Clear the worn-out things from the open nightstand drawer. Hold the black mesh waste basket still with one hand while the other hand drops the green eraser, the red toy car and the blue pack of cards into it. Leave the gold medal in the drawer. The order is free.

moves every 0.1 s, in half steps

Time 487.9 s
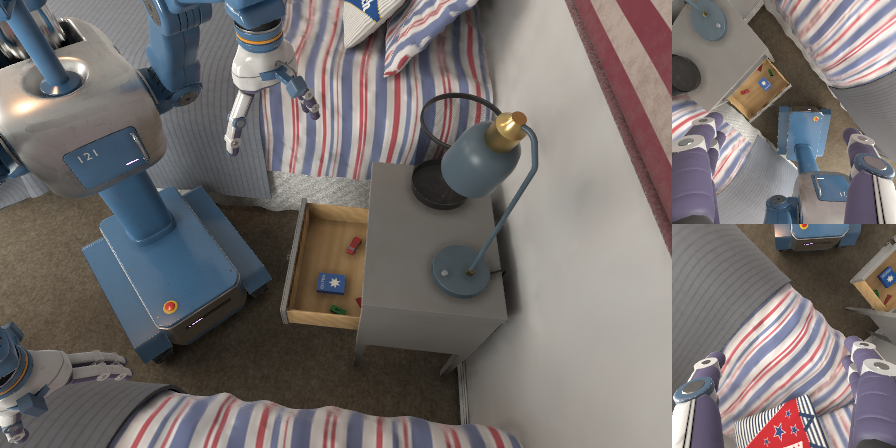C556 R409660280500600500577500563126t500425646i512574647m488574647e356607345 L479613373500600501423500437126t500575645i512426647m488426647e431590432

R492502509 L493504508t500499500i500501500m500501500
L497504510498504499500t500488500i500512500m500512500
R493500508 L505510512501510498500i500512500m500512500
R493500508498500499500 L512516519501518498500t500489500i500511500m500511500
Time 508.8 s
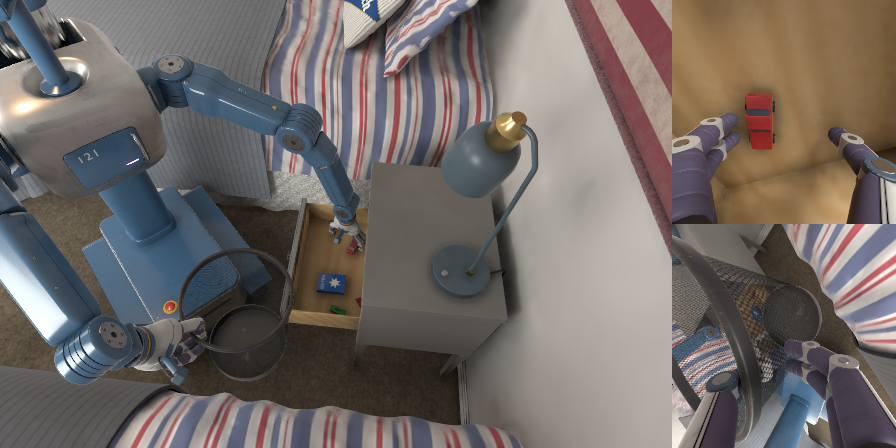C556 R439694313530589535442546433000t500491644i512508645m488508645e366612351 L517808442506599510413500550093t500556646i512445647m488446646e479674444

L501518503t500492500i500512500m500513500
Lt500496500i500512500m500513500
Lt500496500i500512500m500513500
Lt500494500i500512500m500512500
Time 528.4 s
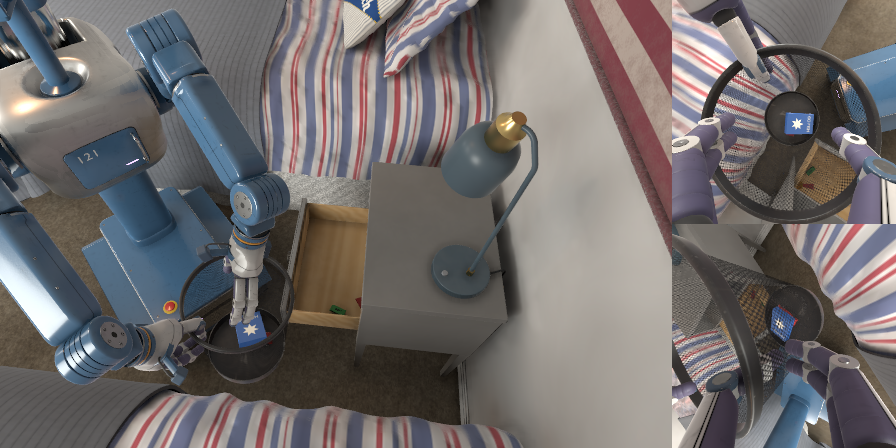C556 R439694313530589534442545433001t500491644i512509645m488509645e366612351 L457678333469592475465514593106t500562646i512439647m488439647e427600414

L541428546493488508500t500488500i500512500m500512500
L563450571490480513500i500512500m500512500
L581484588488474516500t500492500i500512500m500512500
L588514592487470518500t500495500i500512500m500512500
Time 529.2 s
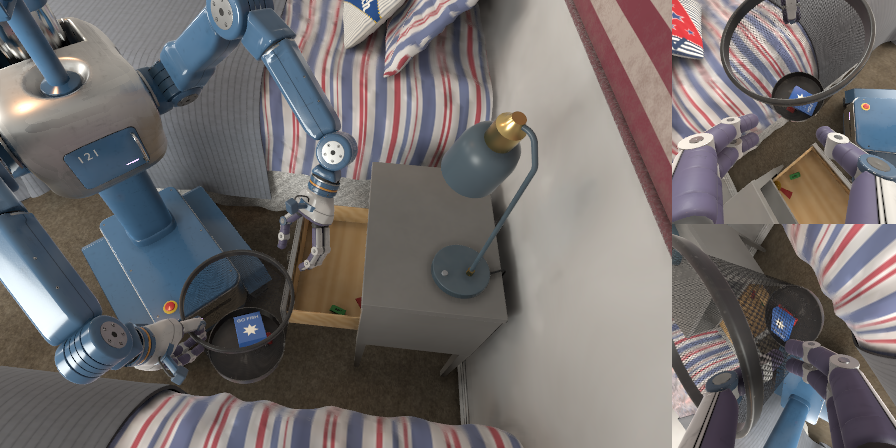C556 R439694313530589534442545432001t500491644i512509645m488509645e366612351 L485689358465577446429516568062t500543646i512464647m488464647e455600444

L528624520493466508500t500490500i500504500m500504500
Ri500487495m500484493 L519628520496464507500t500499500i500503500m500503500
L513626521499464506500t500496499i500507499m500507499
L513628526503462506500t500499500i500501500m500501500
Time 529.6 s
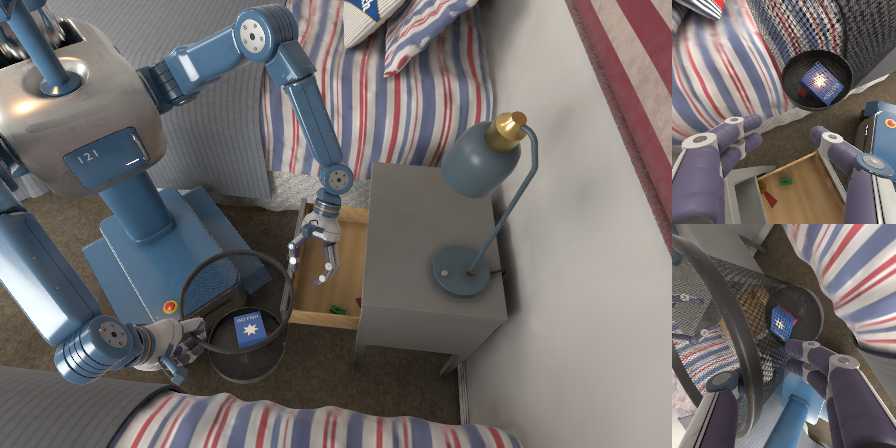C556 R439694313530589534442545432001t500491644i512509645m488509645e366612351 L490717361476573436413513548051t500537645i512469646m488469646e466611445

L514624528506462506500t500493499i500503499m500503499
L512622532509462505500t500496500i500498500m500498500
L509624537511462504500i500502500m500502500
L510620540513462505500i500498501m500498501
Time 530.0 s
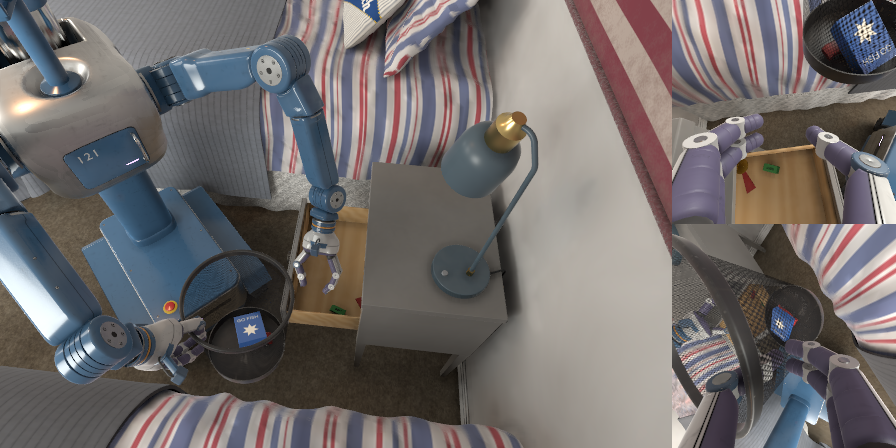C556 R439694313530589534442545432001t500491644i512509645m488509645e366612351 L493744367490577437403506523046t500533645i512470646m488470646e472625439

L508620543514460503500
L507616545515458502500
L506616547518458501500
L507616545518456501500
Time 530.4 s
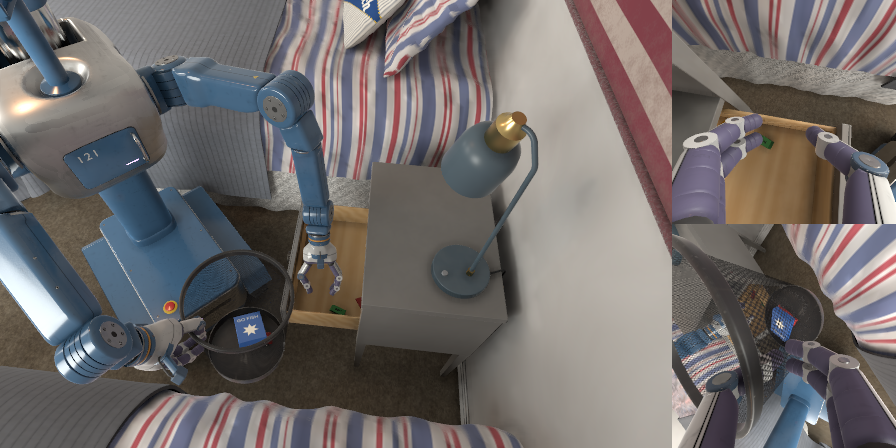C556 R439694313530589534442545432001t500491644i512509645m488509645e366612351 L496770376505584446400502494047t500533645i512468647m488468647e474641431

L506606538519456499500
L503598531520458497500
L503582520516462495500
L504560509512470495500
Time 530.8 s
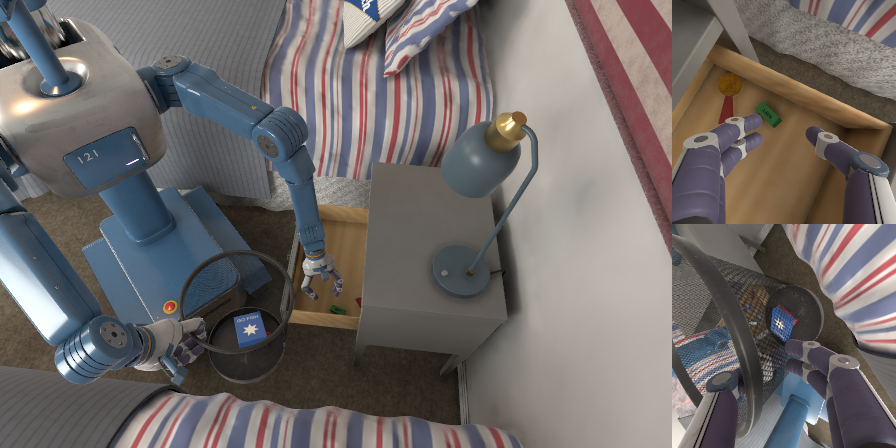C556 R439694313530589534442545432001t500491644i512509645m488509645e366612351 L498791382519590461406506466047t500533645i512468647m488468647e471657421

L502540504509478496500
L499524502506484497500
L496508500
hold
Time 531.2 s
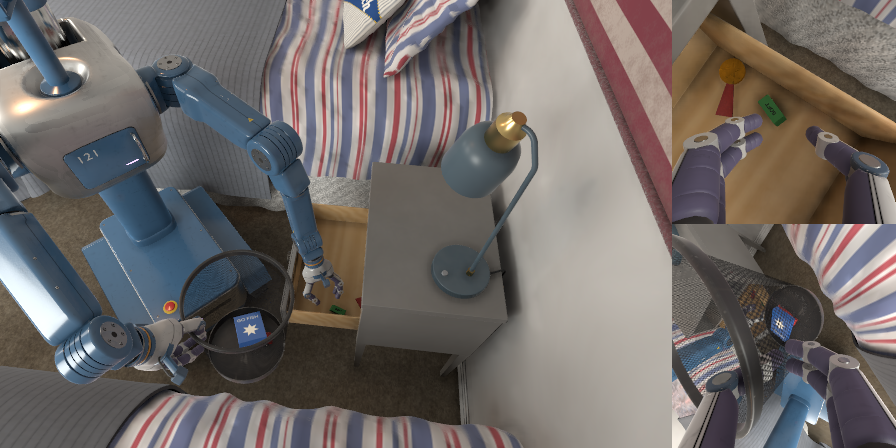C556 R439694313530589534442545432001t500491644i512509645m488509645e366612351 L499796382524591467410509458047t500533645i512468647m488468647e467663417

hold
hold
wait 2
L496494502
hold
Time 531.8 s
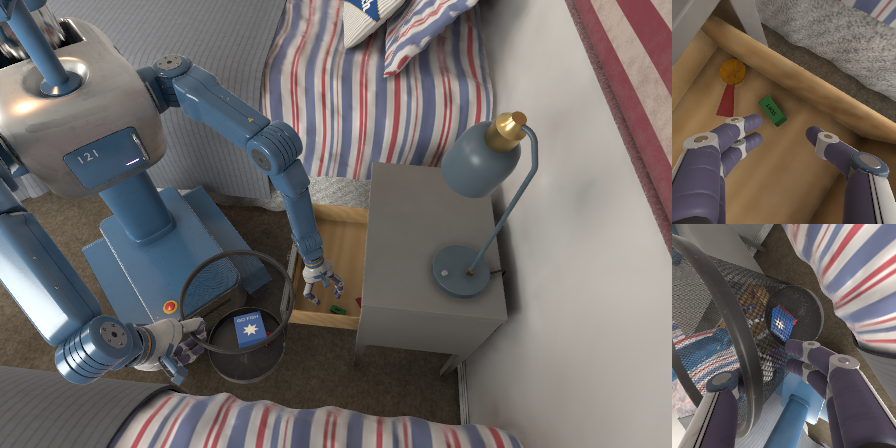C556 R439694313530589534442545432001t500491644i512509645m488509645e366612351 L500796382524591467410509458047t500533645i512468647m488468647e467663417

hold
hold
L502510497498498499500
Ri500486494 L511528493498498496500
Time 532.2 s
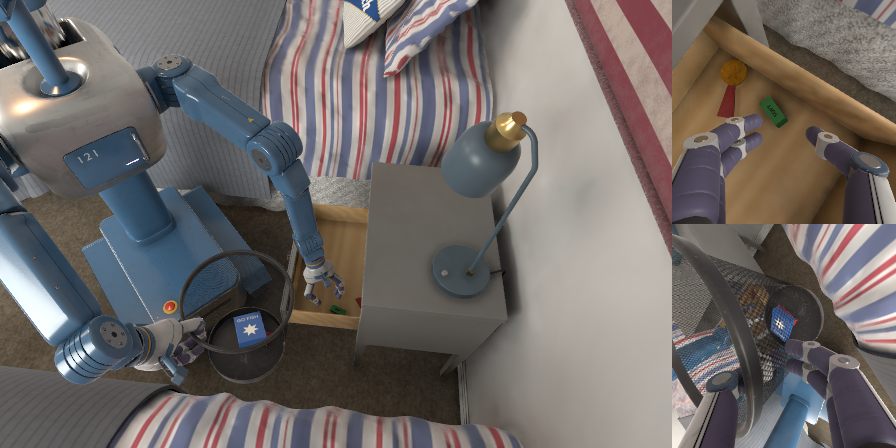C556 R439694313530589534442545432001t500491644i512509645m488509645e366612351 L501797381525591467410509457047t500533645i512468647m488468647e467665417

L519542488497498494500
L521544487496496491500t500495500i500507499m500507499
L516538488t500489500i500513499m500513499
L508528493497498494500t500489501i500513500m500513500
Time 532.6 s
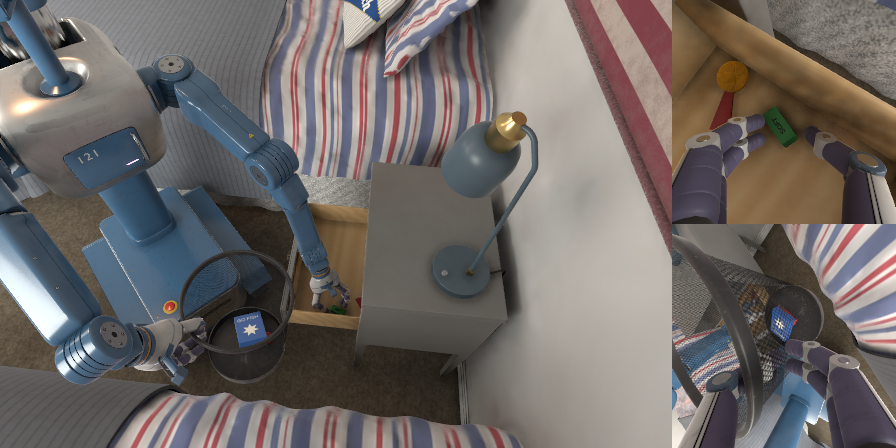C556 R439694313530589534442545433001t500491644i512509645m488509645e366612351 L506807378529589466411512456038t500529645i512473647m488473647e464678416

L501512498t500489500i500512500m500512500
Lt500499500i500501500m500501500
Lt500494498i500505499m500505499
Lt500491497i500506498m500507498
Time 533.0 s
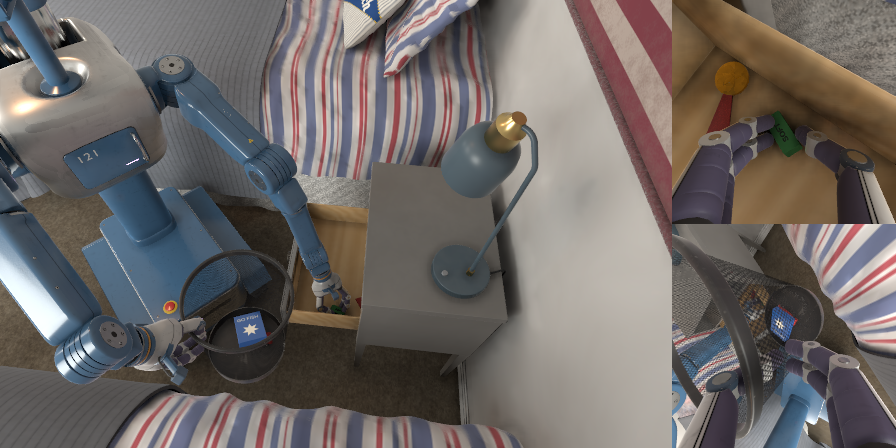C556 R439694313530589534442545432001t500491644i512509645m488509645e366612351 L508809377531589465412513455022t500521645i512482646m488481647e463681417

Lt500493499i500505499m500505499
Lt500495499i500504499m500505499
Lt500498499i500501500m500505498
Lt500496499i500501500m500507498
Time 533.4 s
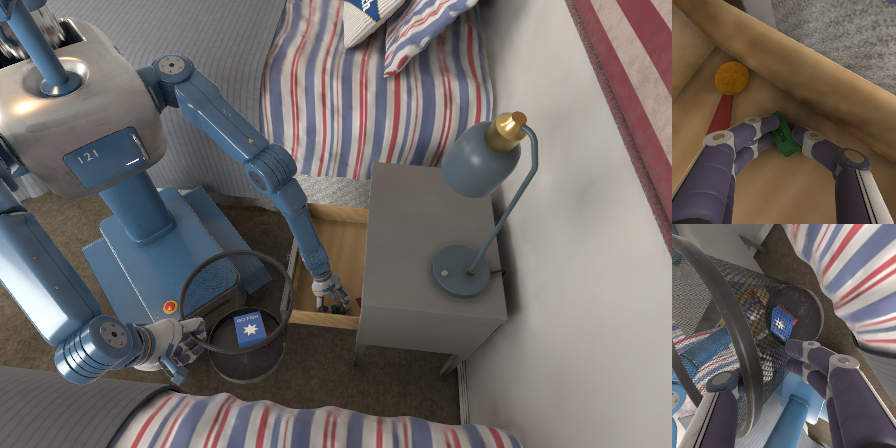C556 R439694313530589534442545432001t500491644i512509645m488509645e366612351 L508809377531588465412513455016t500517645i512487645m488482647e463681417

Li500501500
L484484507499502502500
L477470512501502503500
L471454515502500505500
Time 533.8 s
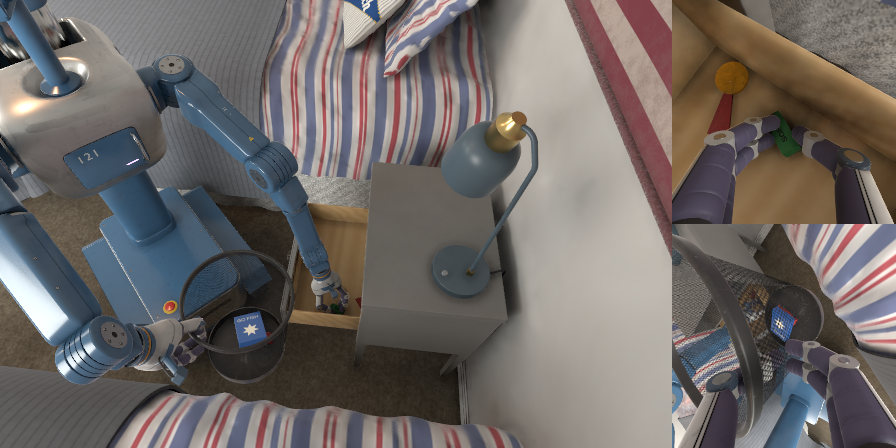C556 R439694313530589534442545432001t500491644i512509645m488509645e366612351 L507807378530589465411512456015t500517645i512488645m488482647e464678417

L461444519503500506500
L461444519503502506500t500495498i500501500m500508498
L465456517503502506500t500493498i500502500
L475470511502502505500t500492497i500503499m500510497
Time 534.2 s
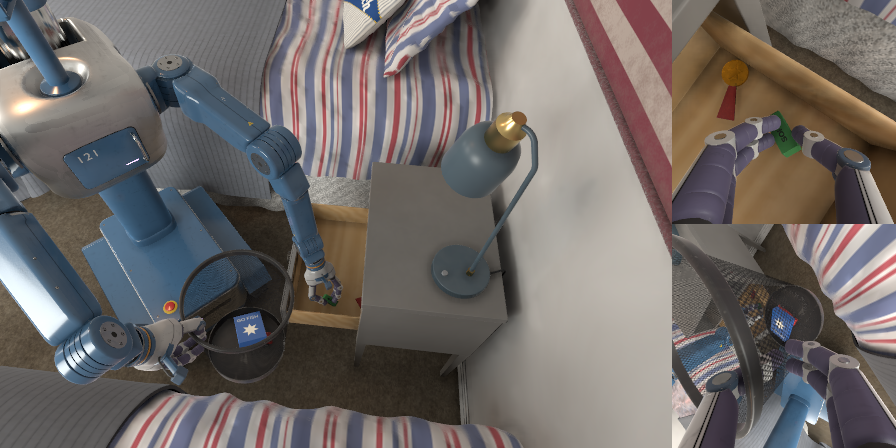C556 R439694313530589534442545432001t500491644i512509645m488509645e366612351 L501797382526591467411510456014t500517645i512489645m488483647e467665416

L485484505t500494498i500501499m500509497
Lt500497499i500499500m500508497
hold
hold
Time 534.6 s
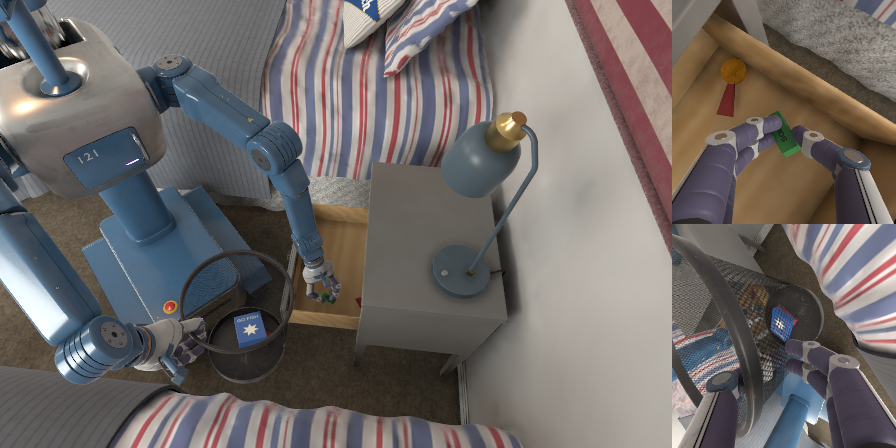C556 R439694313530589534442545432001t500491644i512509645m488509645e366612351 L500796382524591467410509457014t500517645i512489645m488483647e467663417

L496476502496504500500t500496499
L500454500490512501500
L501428494486518501500
L501410487481524501500
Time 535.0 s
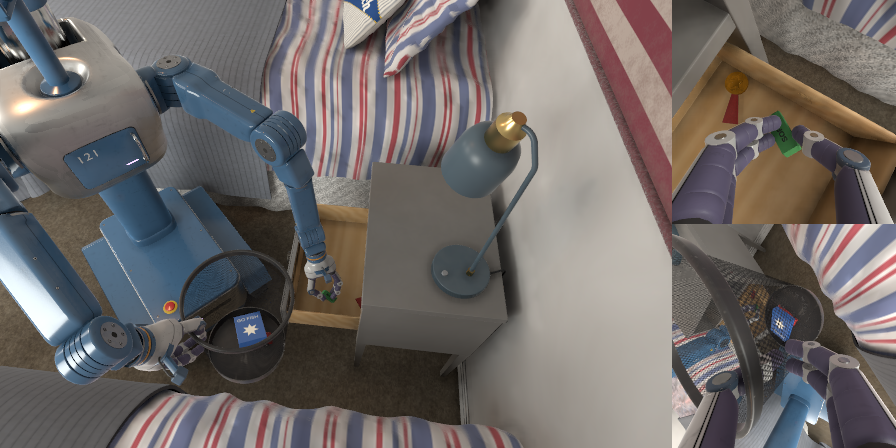C556 R439694313530589534442545433001t500491644i512509645m488509645e366612351 L501788381521589460407506463014t500517645i512489645m488483647e470656420

L500394475478530502500t500494498i500501500m500508498
L500378463477534501500t500492497i500502499m500509497
L499372458478534499500t500491497i500503499m500510497
L497374457480532498500t500490497i500504499m500512496
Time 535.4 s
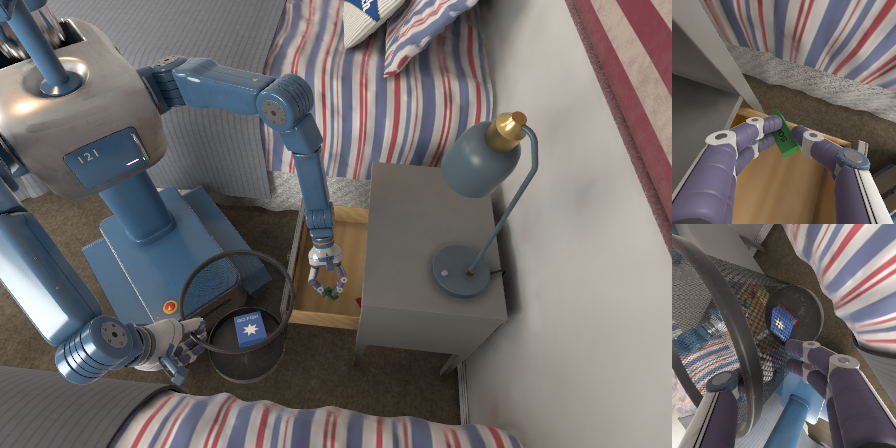C556 R439694313530589534442545432001t500491644i512509645m488509645e366612351 L502764372510582443401502485013t500516645i512490644m488483647e474640431

L496376459483530497500t500490496i500504499m500513495
L495372456484530496500t500490496m500514495
L493372459485530494500t500489496i500503499m500515495
Rt500520488 L494374462488530493500t500490496
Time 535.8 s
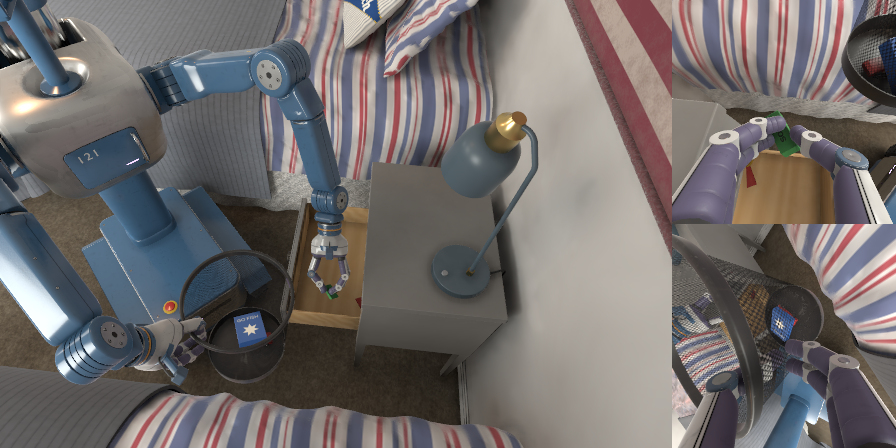C556 R439694313530589534442545433001t500491644i512509645m488509645e366612351 L501737362499574433400504506010t500515645i512494644m488482647e472624439

L492374466490530494500m500516494
L491372467491530492500
L489368471492530493500
L487368474497528494500
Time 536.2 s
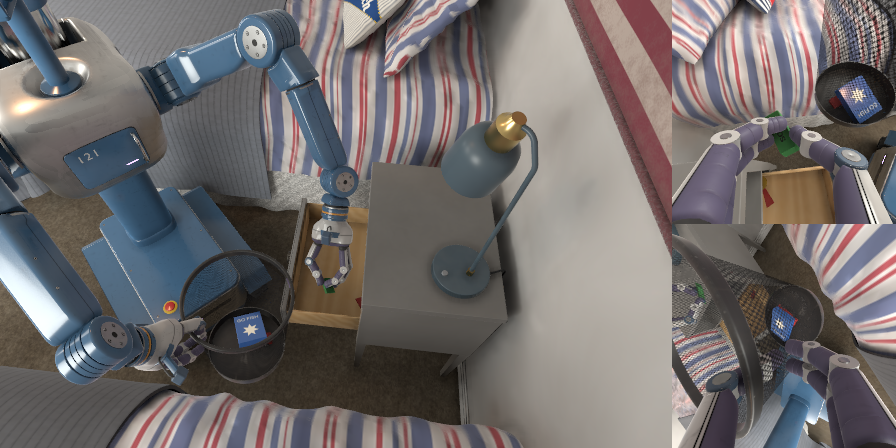C556 R439694313530589534442545432001t500491644i512509645m488509645e366612351 L500710355488570430404511527009t500514645i512495643m488482647e466612443

L483370477501526494500
L478370478504526493500t500493498i500499501m500515495
L464374478509528492500t500491497i500500501m500517494
L448380475514530492500i500501500
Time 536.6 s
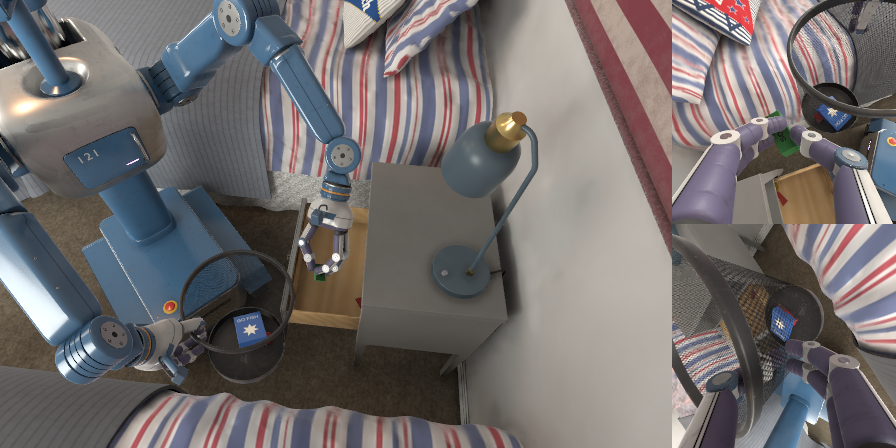C556 R439694313530589534442545432001t500491644i512509645m488509645e366612351 L495683349479574436412514546009t500515645i512495644m488482647e456601443

L421406464518530492500t500489496
L400434457523530492500
L383464452529530493500
L379494454528530495500
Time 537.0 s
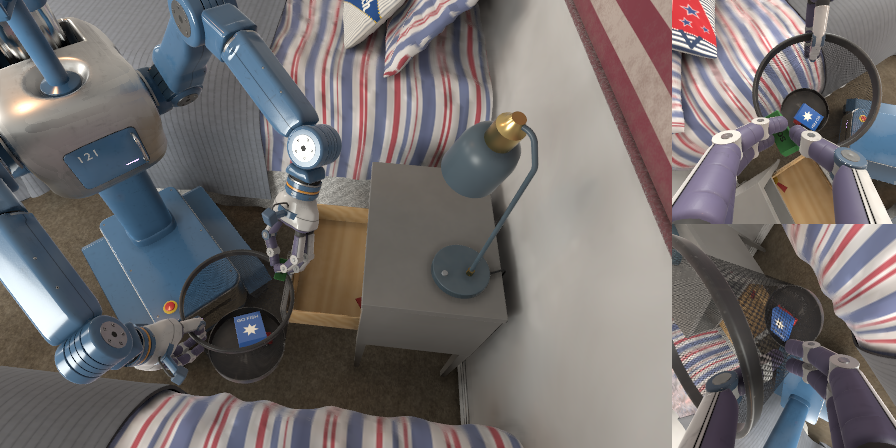C556 R439694313530589534442545432001t500491644i512509645m488509645e366612351 L476668341472585456425509566008t500514645i512496643m488482648e439595429

L388522457525528496500
L410546465521522496500
L440564475512512500500
L465574485t500492497i500499500
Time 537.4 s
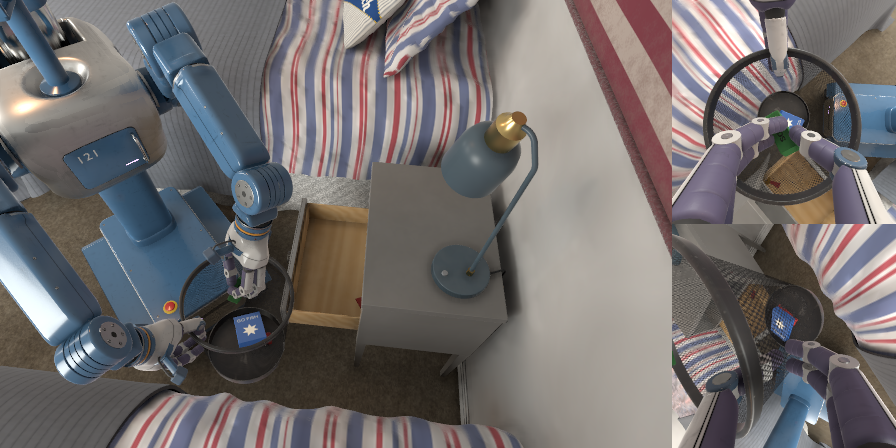C556 R439694312530589534442545432001t500491644i512509645m488509645e366612351 L457677333469592475436500577008t500514645i512496643m488482648e427600415

L483562493t500493498i500498501m500516495
Ri500485493 L488544498t500497499m500511497
L491520500498500499500t500498499i500499500m500503499
Lt500500499m500498500
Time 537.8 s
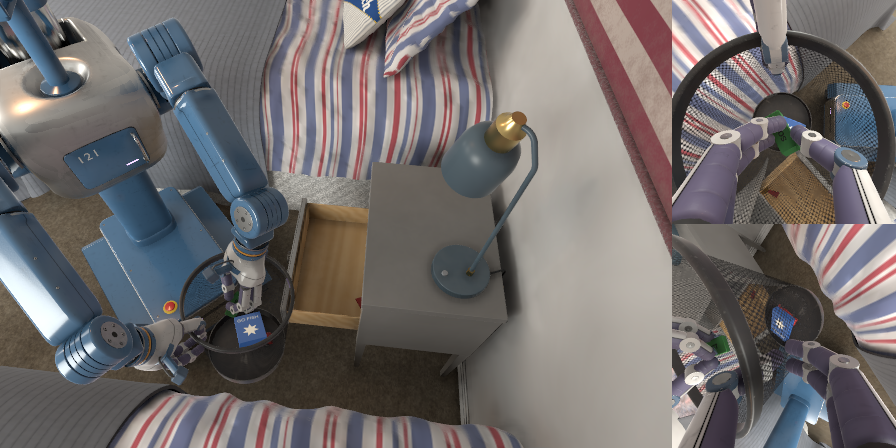C556 R439694313530589534442545432001t500491644i512509645m488509645e366612351 L455688331469591475437500577011t500516646i512494644m488482648e427603411

Lt500502499i500498499m500496499
L497498505t500504499i500496500m500495499
Lt500511500i500485502m500491499
Lt500509501i500484503m500495500
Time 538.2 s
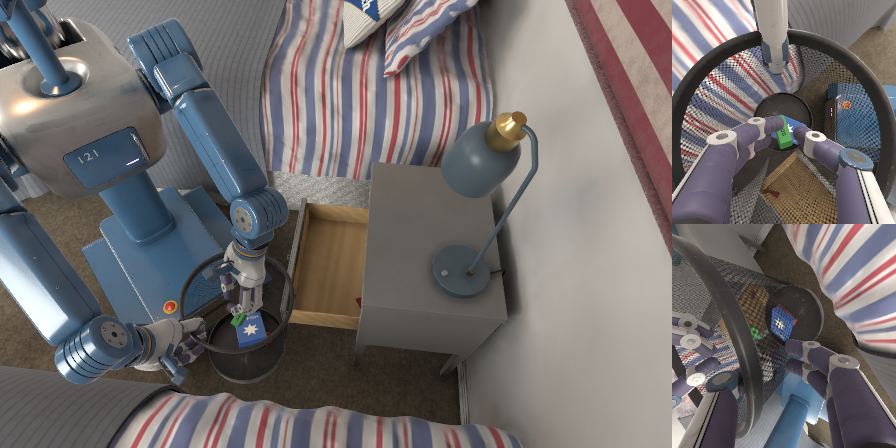C556 R439694313530589534442545432001t500491644i512509645m488509645e366612351 L455688331469591474437500577020t500520645i512490644m488477647e427603411

L495496504t500506501i500486503m500498500
hold
hold
Li500498500
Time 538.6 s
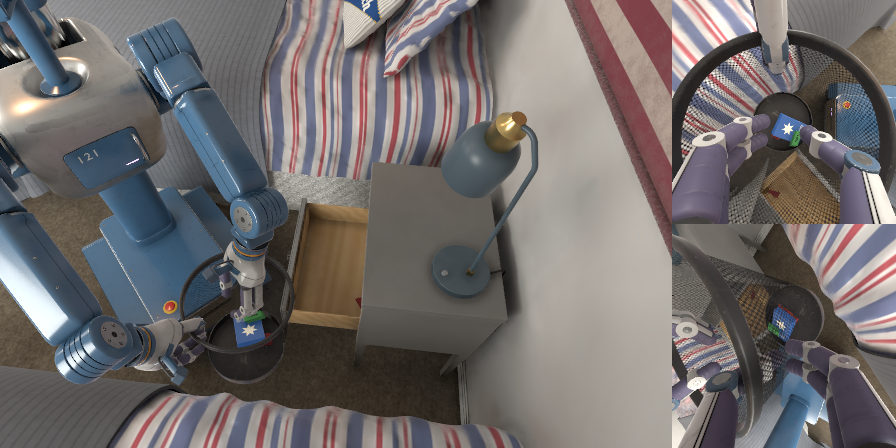C556 R439694313530589534442545432001t500491644i512509645m488509645e366612351 L455688331469591474437500577034t500526646i512476647m488474647e427603411

hold
hold
hold
hold
L494498506
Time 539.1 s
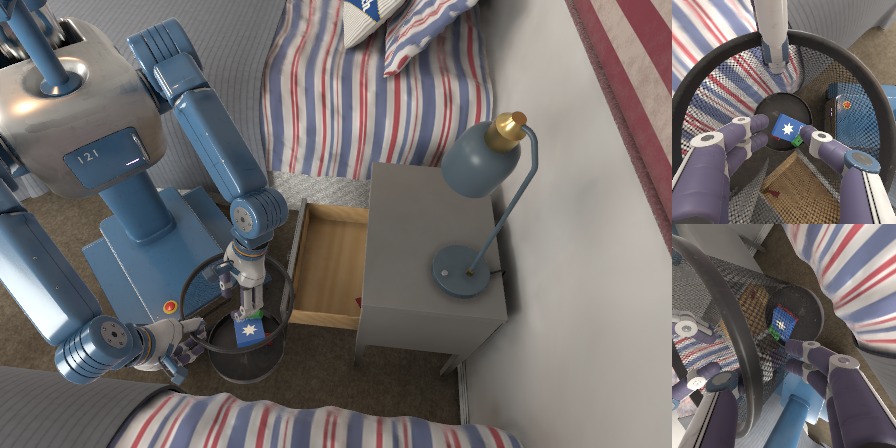C556 R439694313530589534442545432001t500491644i512509645m488509645e366612351 L455688331469591474437500577034t500526646i512475647m488474647e427603411

hold
L493496505
hold
hold
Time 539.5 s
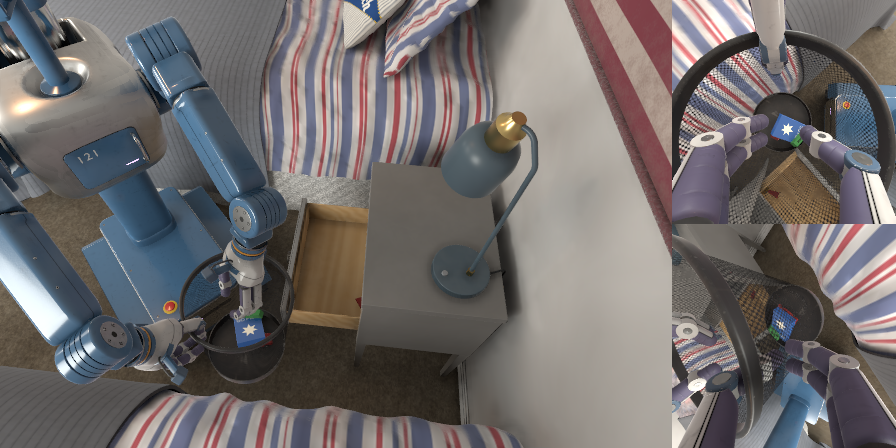C556 R439694313530589534442545432001t500491644i512509645m488509645e366612351 L454688331469591474437500577034t500526646i512475647m488474647e427602411

L501480507
L506460510
L510436515
L513424517500498500500t500505500i500495500m500496499
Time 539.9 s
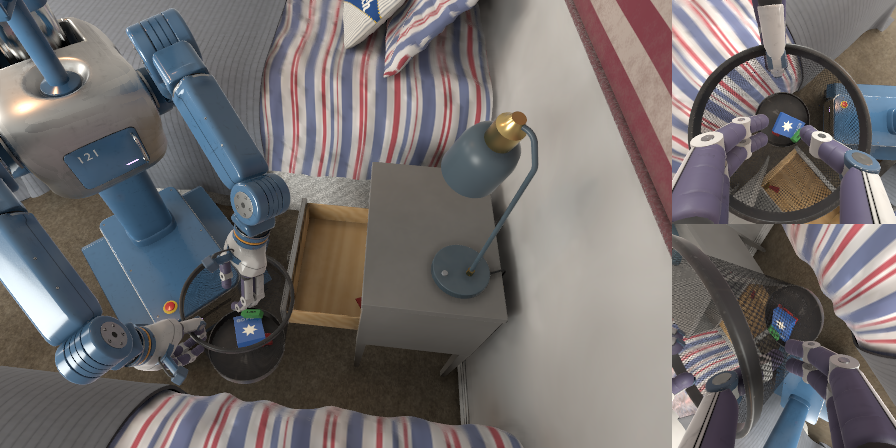C556 R439694313530589534442545432001t500491644i512509645m488509645e366612351 L457678333469591474436500577034t500526646i512475647m488474647e427600414

L514434520504486505500
L513454521507474508500
L513470521510462510500m500498500
L514480524513456514500
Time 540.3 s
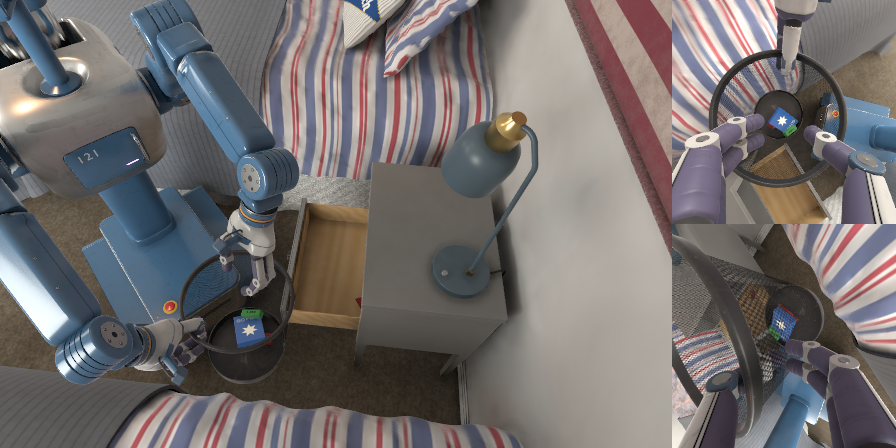C556 R439694313530589534442545432001t500491644i512509645m488509645e366612351 L461670336469591473421491561043t500531646i512471647m488471646e429597419

L515486527514450515500
L515488529516446516500
L517490530516446516500
L519492531516446516500
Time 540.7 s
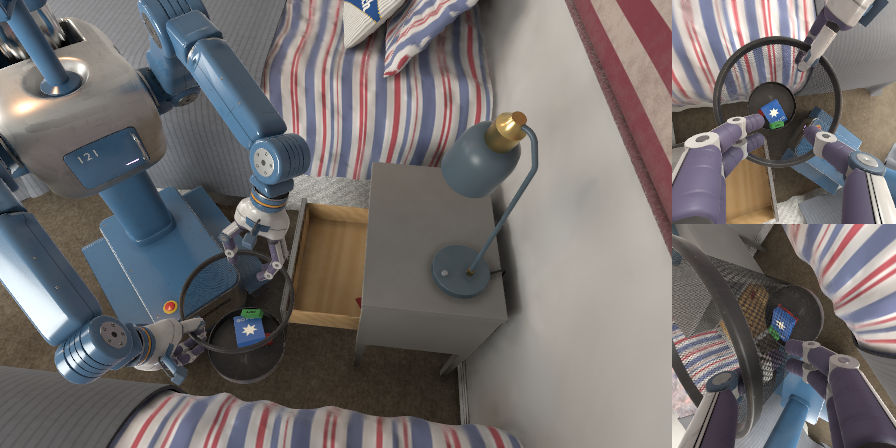C556 R439694313530589534442545432001t500491644i512509645m488509645e366612351 L465668342469590471406476525043t500531646i512470647m488470646e431595424

L519496531515444518500
L519498531515444518500
L517502530516446516500
L517504530518446517500
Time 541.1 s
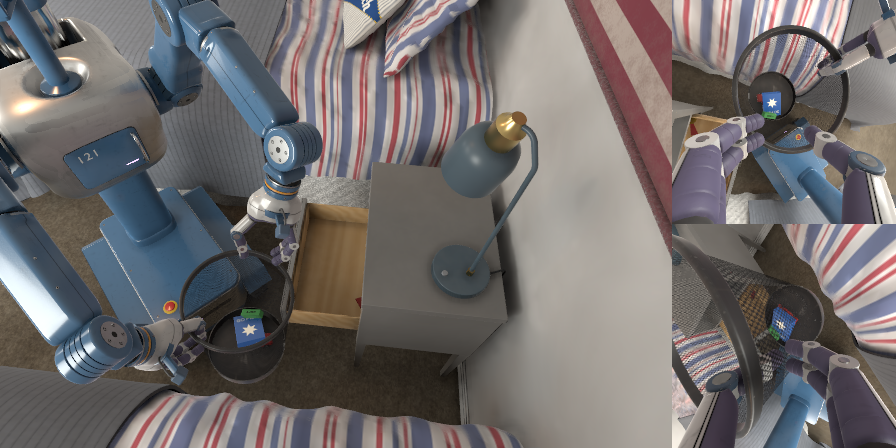C556 R439694313530589534442545432001t500491644i512509645m488509645e366612351 L470668348469590469409463483043t500531646i512470647m488470646e434593429

L516510528517446519500
L516514525515448518500
L510514522514454515500
L508514518512460511500
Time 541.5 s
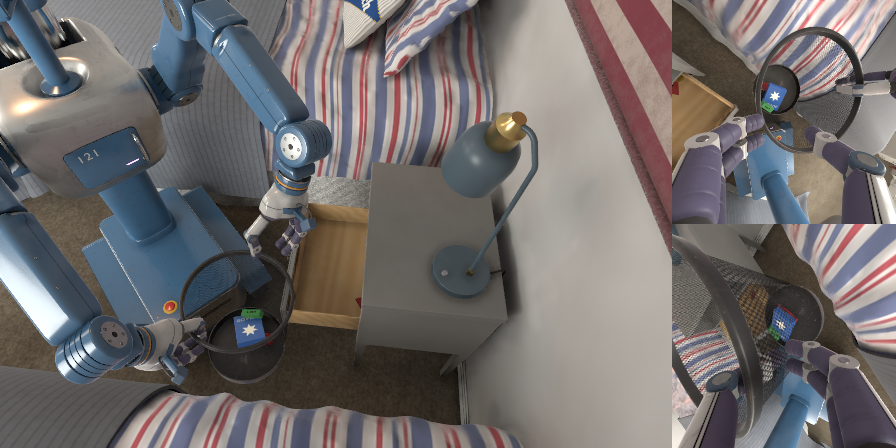C556 R439694313530589534442545432001t500491644i512509645m488509645e366612351 L473671352469590468427456448043t500531646i512470647m488470646e438593433

L505512515510466510500
L503510511508472509500
L501508510505480507500
L500504509504486505500
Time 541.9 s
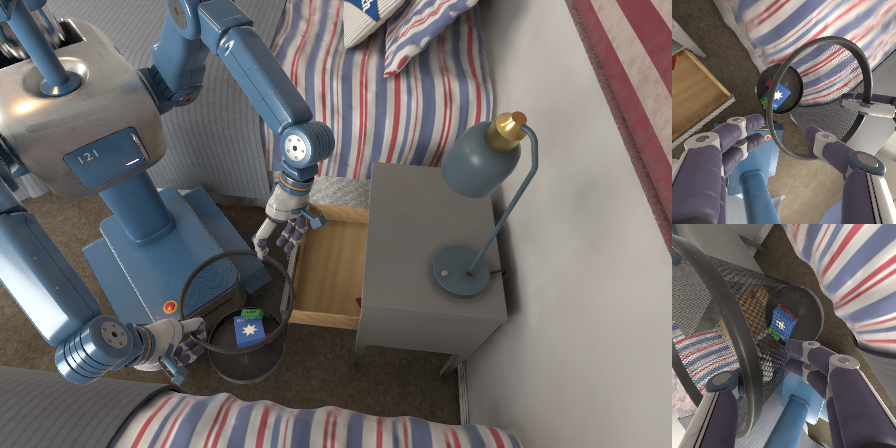C556 R439694313530589534442545432001t500491644i512509645m488509645e366612351 L474674353469589467441455433043t500531646i512470647m488470646e440593434

L499500506
hold
hold
hold
L496516502497500501500
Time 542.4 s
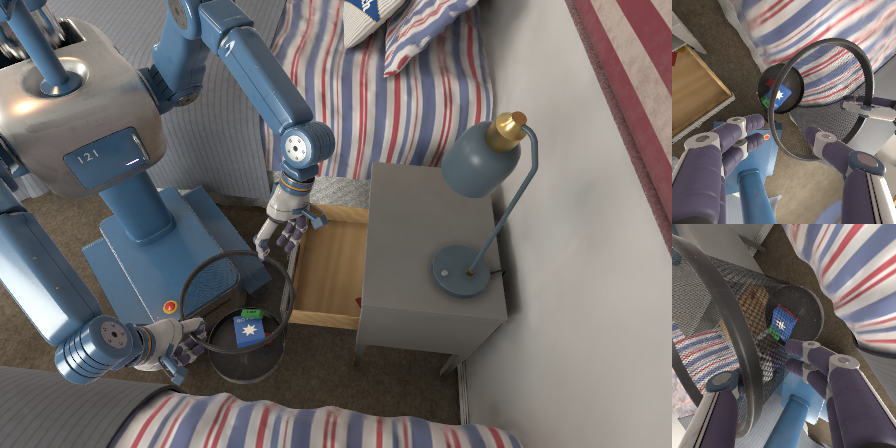C556 R439694313530589534442545432001t500491644i512509645m488509645e366612351 L475674354470590467442456432043t500531646i512470647m488470646e440593434

L497538501t500494500i500506500m500506500
L498558499498500503500t500488500i500512500m500512500
L497570498498500503500t500488500i500512500
L494574499t500494498i500505499m500504499
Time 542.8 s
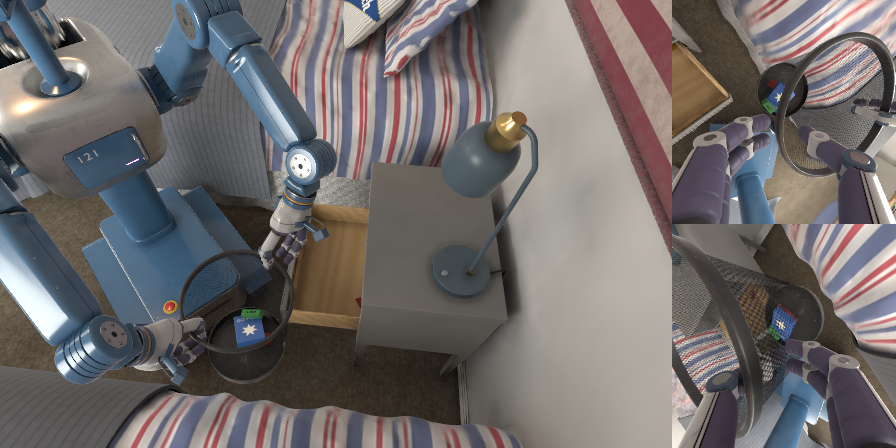C556 R439694313530589534442545432001t500491644i512509645m488509645e366612351 L474686353468588466443453432025t500522646i512479647m488479647e444597431

L492568498t500496500i500504500m500504500
L492556498t500495500i500505500m500504500
L494538499t500497501i500504501
L496520502t500499500i500501500m500501500
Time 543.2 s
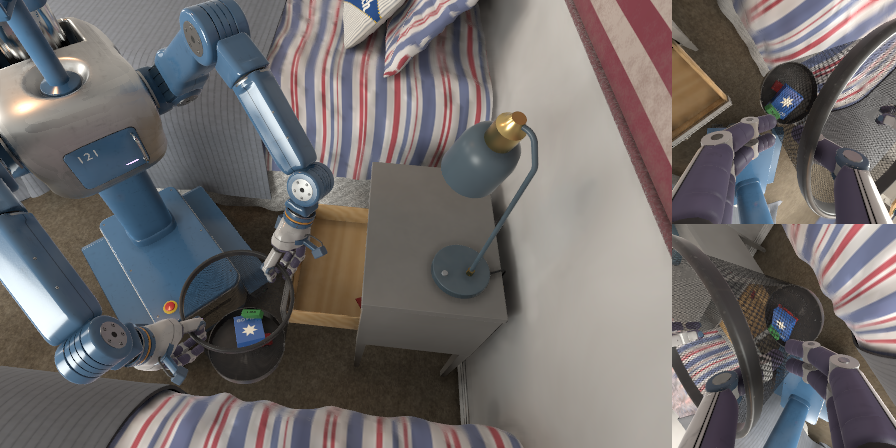C556 R439694313530589534442545432001t500491644i512509645m488509645e366612351 L474699351468588466443453432015t500516645i512484647m488483646e446601427

Rt500519489i500484493 Lt500493497i500506498m500505498
Lt500499500i500501500m500502500
Lt500495498i500504498m500503499
Lt500489496i500508497m500507498
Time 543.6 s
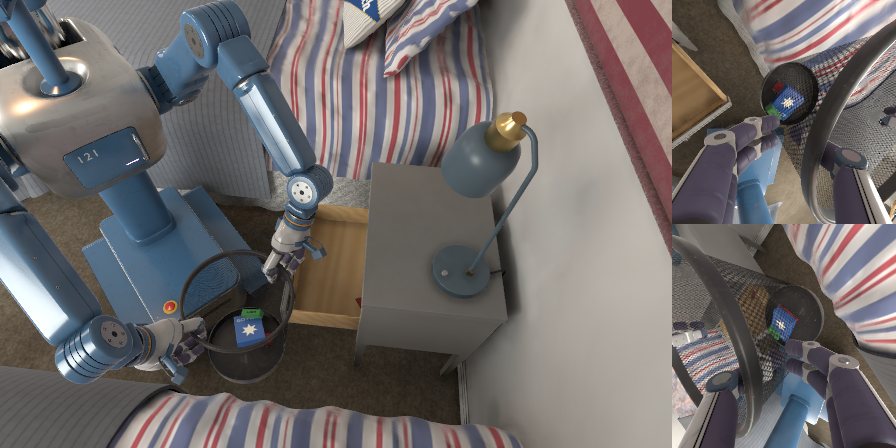C556 R439694313530589534442545432001t500491644i512509645m488509645e366612351 L473699352468588466443453433010t500515645i512488646m488487646e446601426

Lt500481491i500514494m500513495
Lt500478489i500515494m500514494
Lt500479489i500512495m500511495
hold
Lm500508497
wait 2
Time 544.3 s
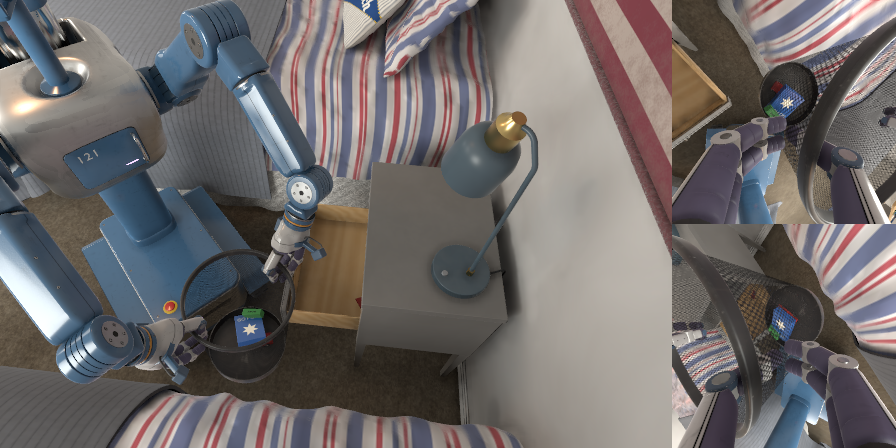C556 R439694313530589535442546433001t500490644i512508645m488508645e367612351 L473700351468588466443453432000t500510644i512495643m488495643e446601426

R495492502501500498500t500511495i500493497m500493497 L499496506498500499500
R495492502500500500500t500501500i500499500m500499500
R494490503498500499500t500498500i500502500m500502500 L500496504
R494492503498500499500t500496499i500505500m500505500 L500496504497500501500
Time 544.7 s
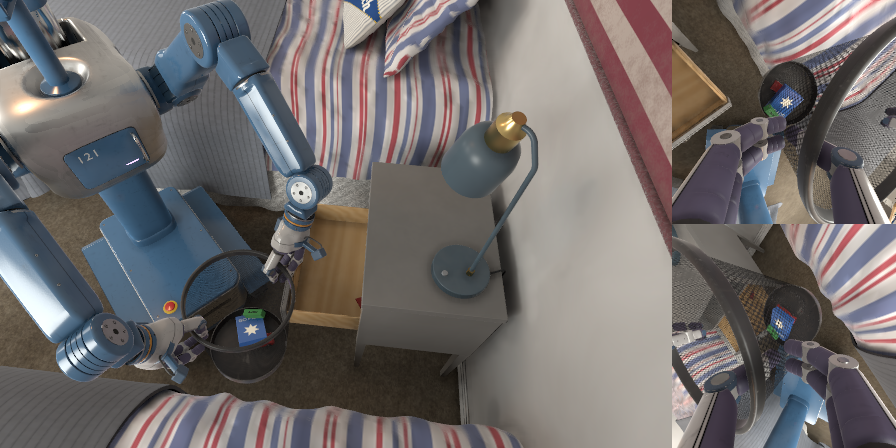C556 R439694313529590533442544432004t500487645i512509645m488509645e367612351 L473700351468588465443453433000t500510644i512495643m488494643e446601426

R495494504497500501500t500490499i500513500m500513500
R496496507498500503500t500481501i500518501m500518501 L498494503496500500500
R496496507496500502500i500519501m500519501 L496492502i500514494m500512495
R496494507496500502500t500495501i500507501m500507501 L495492504495500502500
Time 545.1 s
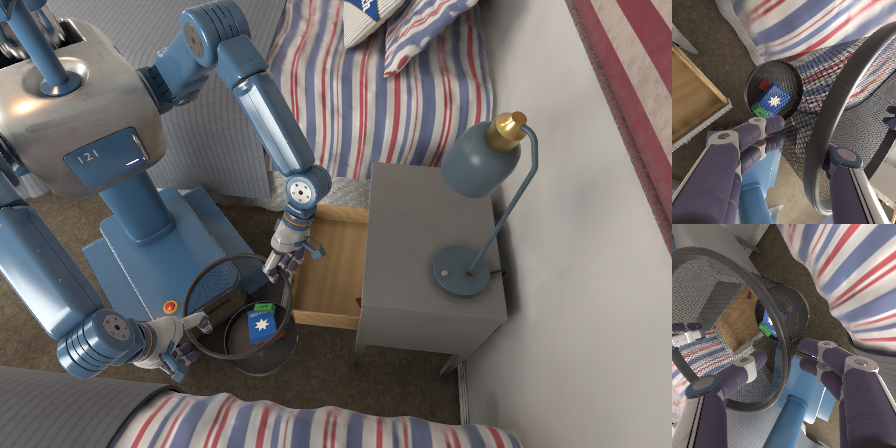C556 R439693312528591531441542431039t500471645i512527646m488527646e367611352 L473700352469588465442453433001t500510644i512492644m488492644e446601427

R495478504t500493500i500509500m500509500 L498492503
R494460503
R490440501t500494500
R488424500 L497492505496500502500
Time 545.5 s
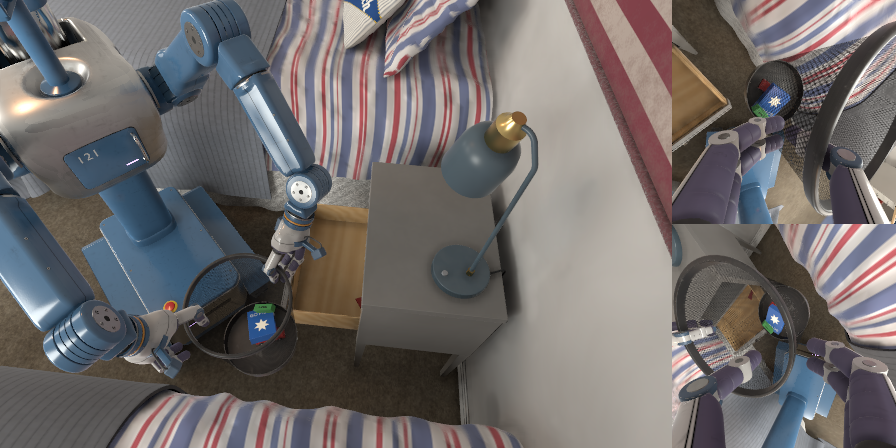C556 R438684312527591531440541431050t500466645i512533646m488533646e366609353 L474700352469588464442453433000t500510644i512492644m488492644e446601427

R485414503 L500490512496506502500
R477414508t500494500i500506500m500506500 L505488519496514502500
R460430518t500482500i500518500m500518500 L509486528496522502500
R445444528t500471500i500529500m500529500 L511484538496530502500
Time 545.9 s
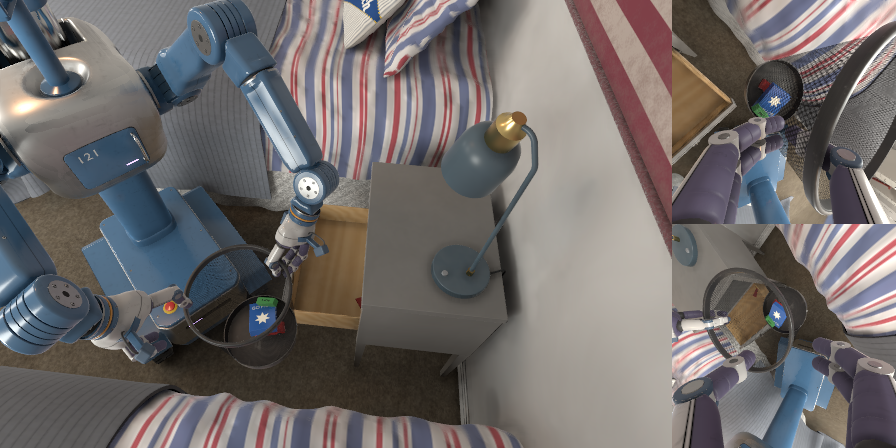C556 R432668313527591530440541431072t500455646i512544647m488544647e360601357 L475699356464588468435452441000t500510644i512492644m488492644e448602429

R435454537t500465500i500531501m500531501 L515480547499538502500
R432458539t500478500 L520476557499546502500
R433462538t500490500i500511500m500511500 L525476565498554503500
R439464534t500495499i500506499m500506499 L527478570498558503500
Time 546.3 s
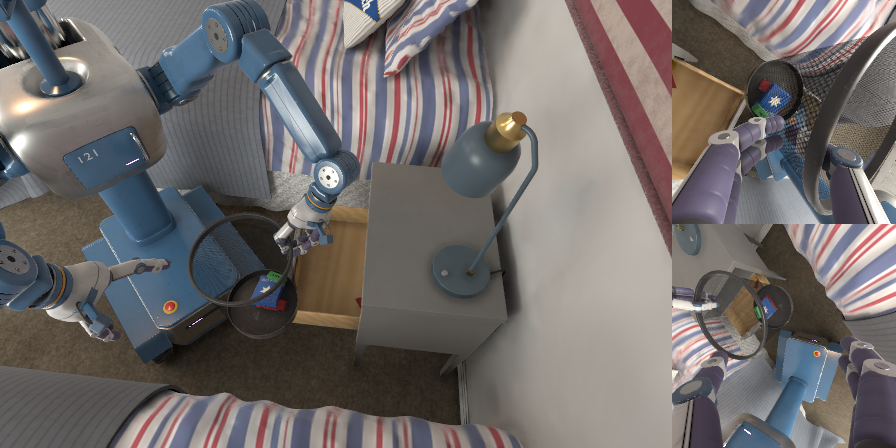C556 R419660321528591530440541431126t500428646i512571647m488571647e349590366 L480695368455588482418452468000t500510644i512492644m488492644e454604433

R452472528m500504499 L527480573499558502500i500515493m500512494
R466482520t500498499 L530478572499560502500
R481490512 L534476574501562503500
L533478572501560503500
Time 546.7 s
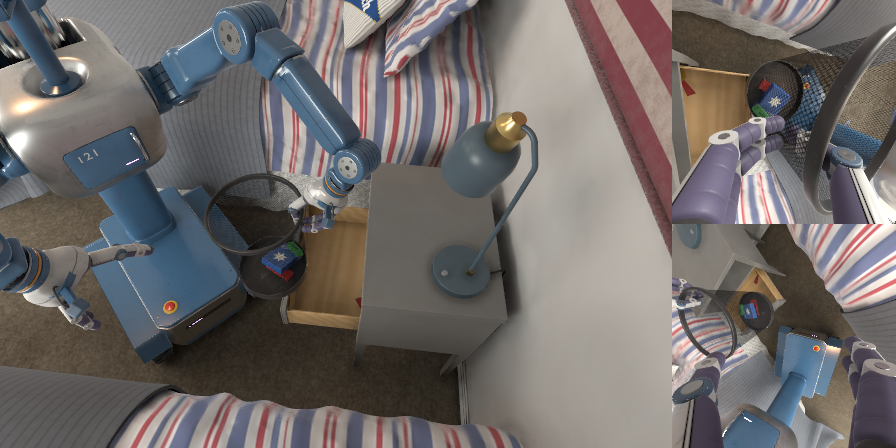C556 R413657324527591531440541431126t500425645i512573647m488574647e343585370 L487691383452588503412452506000t500510644i512493644m488492644e458607436

R497498505 L534478570501560503500
L536476571501560503500
L537474569502560504500
R496498502 L541472569503560502500
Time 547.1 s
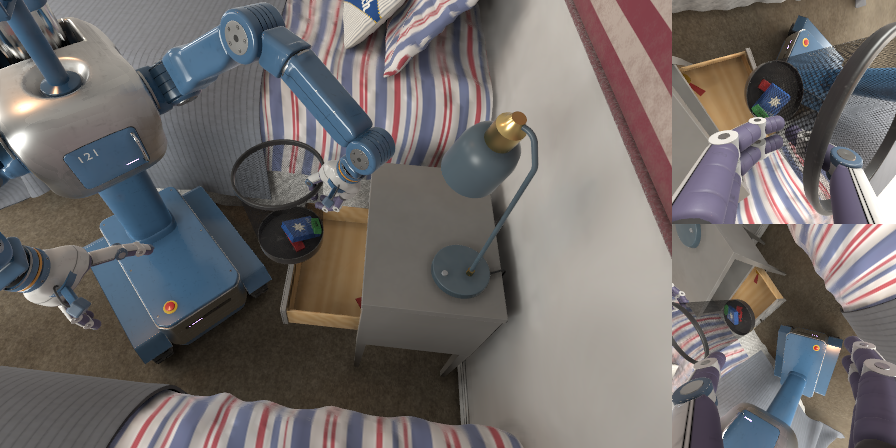C556 R413657324527591531440541431126t500425645i512573647m488574647e343585370 L496687397458588522423452543000t500510644i512493644m488492644e461608438

L544474564503560502500
L547472563503562502500
L548472562503560502500
L551472561504560500500
